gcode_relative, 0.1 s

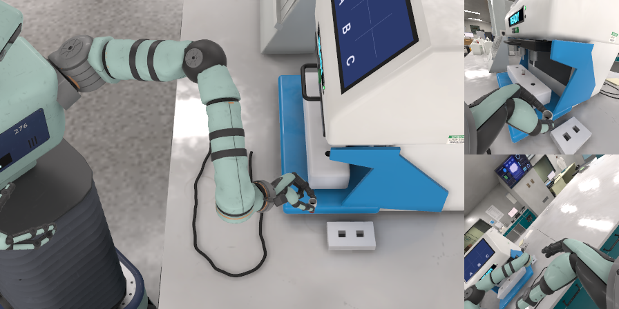R 421 -93 398, -13 98 -13, 94 8 -33, 81, tips 13 -10 103, 18 89 104, 3 90 105. L 637 388 128, 63 41 -65, 55 -83 1, 7, tips 13 -24 105, 13 -50 105, 5 -36 61. Camera 1123 -269 1364, -45 40 -80, 70 72 -3

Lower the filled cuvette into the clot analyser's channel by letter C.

T2 G91 G1 X-18.9 Y3.1 Z6.3 A0.0 B0.0 C0.0 S3.9
